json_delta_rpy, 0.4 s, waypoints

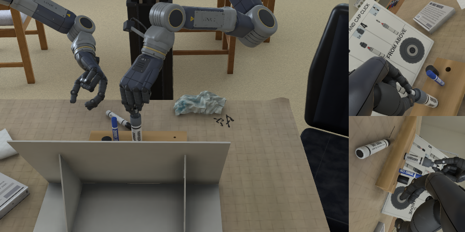R 439 -164 968, 79 -40 -47, 45 89 0, 36, tips 15 21 124, 24 72 125, 6 73 125, -10 40 65, -21 39 60. L 544 -6 1020, 7 -1 -100, -81 59 -6, 0, tips 14 -37 123, 16 -57 124, 7 -45 63, -10 -43 56, -22 -42 51. Base. Camera 1465 98 1691, -80 -1 -60, 0 100 -1

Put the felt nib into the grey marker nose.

{"right": {"position": {"x": 0.4, "y": -0.2, "z": 0.1}, "thumb": {"thumb_x": 0.1, "thumb_y": -0.1, "thumb_z": 0.0}, "ring": {"ring_x": -0.1, "ring_y": 0.1, "ring_z": -0.6}, "little": {"little_x": 0.4, "little_y": -0.1, "little_z": -0.1}}, "left": {"position": {"x": 0.3, "y": 0.3, "z": 7.2}, "rotation": {"roll": 0.2, "pitch": 0.3, "yaw": 0.0}, "thumb": {"thumb_x": 4.0, "thumb_y": -11.3, "thumb_z": -3.4}, "index": {"index_x": 2.0, "index_y": 11.6, "index_z": -4.5}, "middle": {"middle_x": 0.0, "middle_y": 0.0, "middle_z": -1.0}, "ring": {"ring_x": -0.1, "ring_y": 0.3, "ring_z": -0.1}, "little": {"little_x": 0.3, "little_y": 0.0, "little_z": -0.1}}, "base": {"forward": 0.1, "left": 0.0, "turn_left": 0.0}}
